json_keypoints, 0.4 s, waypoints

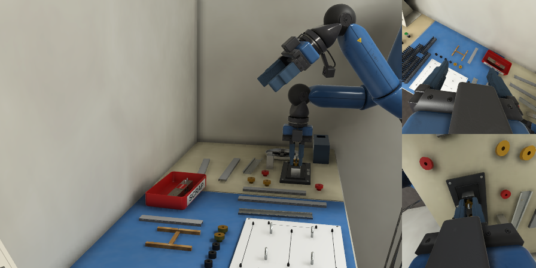R 459 -17 63, 0 0 -100, 100 10 1, 18. L 480 409 371, 68 33 -66, 44 -90 0, 94. Base. Camera 266 1574 497, 31 -93 -21, -95 -32 0
{"right": {"points": [458.7, -17.3, 183.5, 440.5, -18.6, 63.4, 478.0, -15.0, 63.6]}, "left": {"points": [398.6, 369.3, 450.6, 504.5, 357.7, 371.3, 454.9, 459.8, 371.4]}, "base": [0.0, 0.0, 0.000]}

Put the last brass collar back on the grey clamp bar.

{"right": {"points": [457.9, -17.5, 182.2, 432.7, -20.6, 62.0, 485.1, -15.5, 62.4]}, "left": {"points": [399.0, 369.3, 450.7, 504.9, 357.7, 371.4, 455.2, 459.9, 371.5]}, "base": [0.1, 0.1, 0.000]}
